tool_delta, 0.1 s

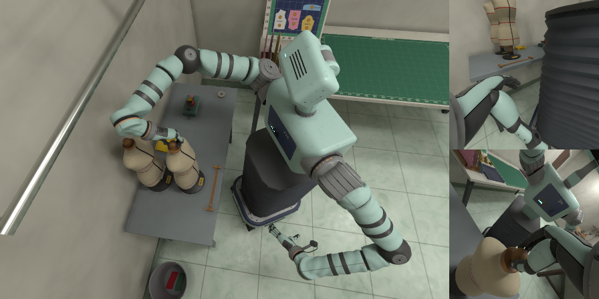R -212 702 393, 0 100 0, 99 0 11, 21, tips 13 21 105, 18 54 105, 3 55 105. L 252 1060 126, 25 75 62, 93 0 -37, 81, tips 12 24 95, 18 -102 96, 3 -102 98. Base. Camera 1134, -2 89 46, 100 2 0

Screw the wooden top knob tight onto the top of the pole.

R500501501500500554485t503519494i499487496m500494497 L500500500t499500500i500500499m500500500 B500500500
